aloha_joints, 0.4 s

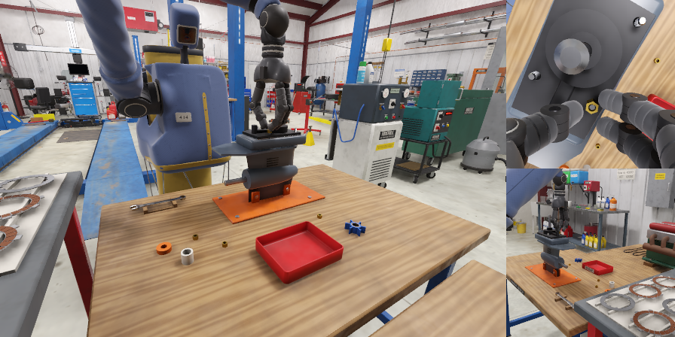R joints 135 12 -109 107 -69 40 161, 625 87 281, -1 -1 -100, 92 40 -1, 14, tips 0 -19 177, 15 17 178, -15 17 178. Torso joints 443. Camera 1212 -309 384, -81 47 -33, 50 87 2
[2.360, 0.215, -1.895, 1.871, -1.205, 0.699, 2.817, 0.09, 0.000, -0.019, 0.177, 0.015, 0.017, 0.178, -0.015, 0.017, 0.178, 0.443]

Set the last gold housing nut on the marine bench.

[2.342, 0.216, -1.893, 1.882, -1.200, 0.677, 2.834, 0.09, 0.000, -0.019, 0.177, 0.015, 0.017, 0.179, -0.015, 0.018, 0.178, 0.443]
